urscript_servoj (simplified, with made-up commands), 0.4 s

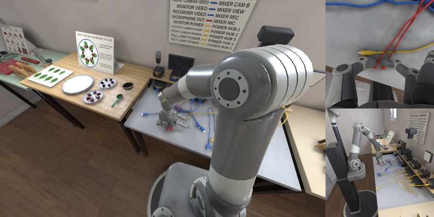R joints -27 18 13 125 -22 45 105, 396 248 16, 1 -5 -100, 36 -93 5, 12, tips 0 -19 158, 30 125 157, 0 17 160, -30 123 159. Torso joints 658. Base. Head 16 52. Camera 12 178 701, 59 17 -79, 28 -96 0
servoj([-0.4707, 0.3106, 0.2189, 2.1878, -0.3914, 0.7925, 1.8246])
rq_move(234)
set_thumb([0.000, -0.019, 0.158])
set_index([0.030, 0.125, 0.157])
set_middle([0.000, 0.017, 0.160])
set_ring([-0.030, 0.123, 0.159])
set_torso([0.658])
set_base([0.000, 0.000, 0.0000])
set_head([0.2807, 0.9059])

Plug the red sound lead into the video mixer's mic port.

servoj([-0.4783, 0.3351, 0.2113, 2.1945, -0.3932, 0.7523, 1.8499])
set_ring([-0.030, 0.125, 0.156])
set_head([0.2823, 0.9059])
